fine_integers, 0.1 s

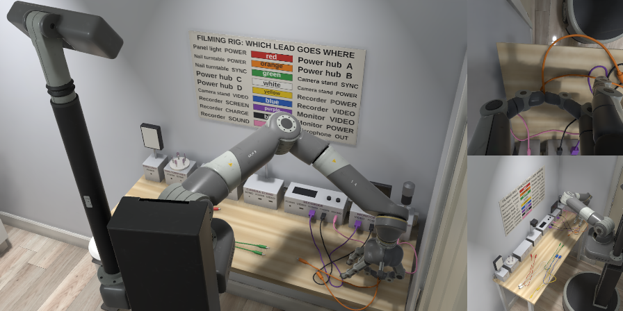R 280 -529 49, 9 2 -100, 23 97 4, 0, tips 0 -12 158, 30 101 174, 0 7 161, -30 94 176. Base. Camera -809 -318 1312, 79 17 -59, 16 -99 -6
28021,-52856,4928,3568,30345,512,0,0,-1248,15823,3034,10127,17439,0,728,16054,-3034,9439,17623,0,0,0

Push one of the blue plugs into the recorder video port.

27874,-53492,4234,3585,30310,407,0,0,-859,15630,3034,10939,16902,0,89,15716,-3034,9542,17570,-1,1,0
